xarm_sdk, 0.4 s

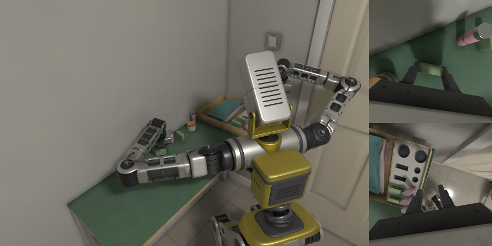R 420 -279 182, 16 -8 -98, -46 -89 0, 40. L 404 364 34, 34 -1 -94, -4 -100 0, 53. Base. Camera -637 465 886, 81 -18 -56, -26 -96 -6
right.set_servo_cartesian([419.9, -279.4, 181.7, -179.7, -10.1, -27.3])
right.set_gripper_position(306)
left.set_servo_cartesian([403.7, 364.3, 33.8, -180.0, -19.8, -2.2])
left.set_gripper_position(412)
base.move(0.0, 0.0, 0.0)

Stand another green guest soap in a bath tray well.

right.set_servo_cartesian([419.7, -279.5, 181.8, -179.7, -10.1, -27.3])
left.set_servo_cartesian([397.7, 352.1, 75.3, -180.0, -19.8, -3.7])
left.set_gripper_position(367)
